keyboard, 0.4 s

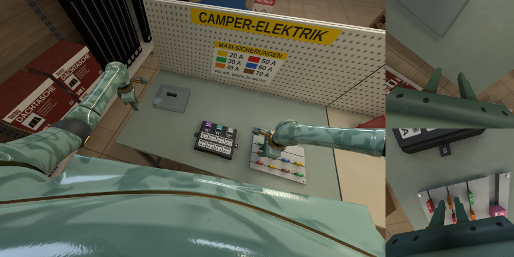R 328 635 215, -1 100 0, 30 0 95, 23. L -300 589 457, 0 100 0, 21 0 -98, 40. Base. Camera 685, 0 88 47, 100 0 0

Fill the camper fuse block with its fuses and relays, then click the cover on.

R> f15 s1
